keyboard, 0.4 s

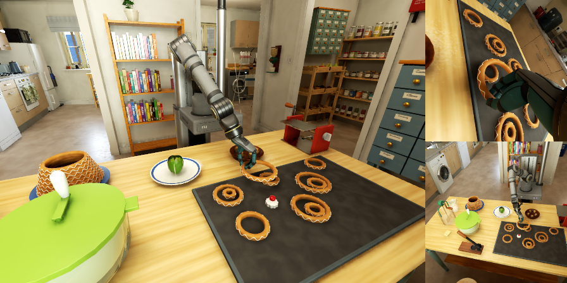R 114 361 595, -9 99 5, 88 10 -47, 7, tips 13 30 104, 19 50 105, 3 50 105. Base. Camera 433, 0 41 91, 100 1 0

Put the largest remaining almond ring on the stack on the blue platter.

> a76 r22 s17 e16 x7
